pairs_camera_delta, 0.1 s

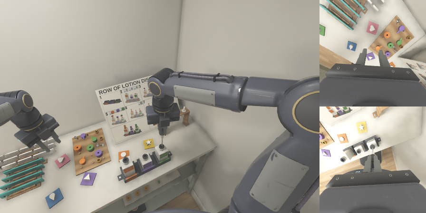R 10 93 578, 0 72 69, 99 -12 12, 6. L -426 151 586, 0 72 69, 48 -61 63, 35. Base. Camera 697, 0 -72 -69

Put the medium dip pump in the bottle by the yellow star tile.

R: position x=-1 y=+6 z=+8 rotation rx=+0.1 ry=-0.1 rz=+0.1 grip=-6 | L: position x=+0 y=+0 z=+0 | base forward=+0 left=+0 turn_left=+0.0
